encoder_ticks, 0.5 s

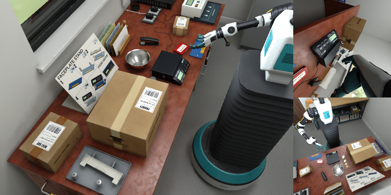R joints -28 56 110 -96 6 61, 418 -302 186, 88 -30 -37, 28 95 -11, 96, tips 15 -12 123, 24 105 124, 6 106 125, -10 40 66, -22 39 60. Torso joints 383. Base. Camera 363 1059 1284, 17 -59 -79, -96 -27 -1
1732,2679,3301,959,2119,2746,96,15,-12,123,24,105,124,6,106,125,-10,40,66,-22,39,60,383,0,0,2048

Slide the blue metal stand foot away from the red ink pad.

1614,2662,3254,1052,1875,3071,96,15,-12,123,24,105,124,5,106,125,-10,40,66,-21,39,60,384,0,0,2048
